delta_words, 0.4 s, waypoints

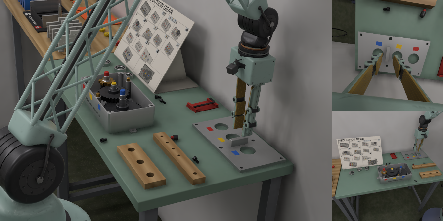R 278 790 1445, -1 100 0, -43 0 90, 40. Base. Camera 869, 2 46 89, 100 -5 0

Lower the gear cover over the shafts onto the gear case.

R down 43 near 1 tipaway 0 B500500500
